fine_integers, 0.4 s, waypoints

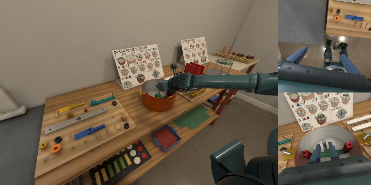R 559 -378 126, 82 1 -58, 2 -100 2, 26. L 291 248 310, 0 0 -100, 0 -100 0, 110. Base. Head -24 36. Camera 109 -36 476, 74 -33 -59, -41 -91 0
55899,-37754,12602,27812,478,14408,2592,29065,24824,31035,31413,-5,-4,11000,0,0,0,-4190,6299

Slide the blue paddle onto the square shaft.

55853,-37625,15380,27780,340,14393,2592,29066,24826,31037,31413,-4,-3,11000,1,-4,7,-4208,6299
